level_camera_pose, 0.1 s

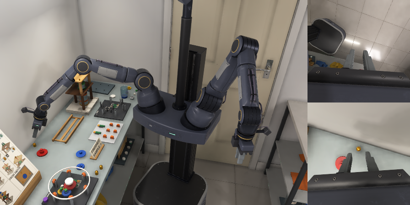R -680 1068 1246, -38 92 -7, -16 0 99, 34. L 375 839 835, 1 100 0, 0 0 -100, 22. Base. Camera 1165, 1 56 83, 100 -2 0
R330767561462592493484500599034 L594710459501600500500500400022 B500500500

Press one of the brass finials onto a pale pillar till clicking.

R326775561460592495487500599034
